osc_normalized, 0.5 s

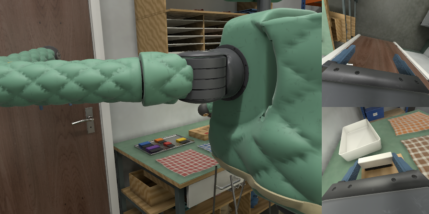R 825 -656 887, 1 -91 -42, -100 -2 1, 89. L 755 466 1159, 0 0 -100, 0 100 0, 110. Base. Camera -430 707 1346, 82 -54 -19, -56 -83 -6

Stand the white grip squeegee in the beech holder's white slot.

[0.000, -0.003, -0.062, 0.000, 0.000, 0.000, -0.44, 0.000, 0.000, 0.000, 0.000, 0.000, 0.000, -1.00, 0.000, 0.000, 0.000]
